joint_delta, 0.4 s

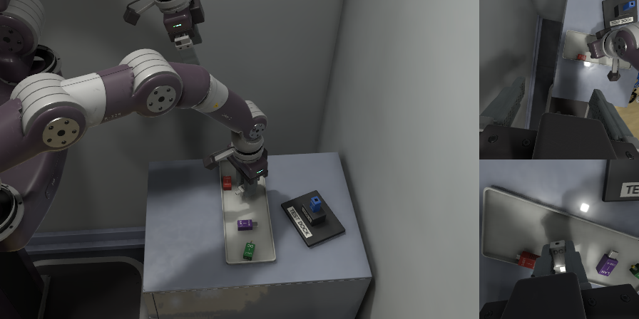R joints -29 74 9 58 0 39 -2, 513 61 40, 1 1 -100, 51 -86 0, 19. L joints 0 -1 18 119 -1 29 1, 407 190 334, 25 0 -97, 0 -100 0, 94. Torso joints 710. Base. Camera 438 -692 1006, 5 66 -75, 100 -6 1

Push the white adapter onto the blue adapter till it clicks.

R502468522539496473330481 L500500500500499500501500 B500500500
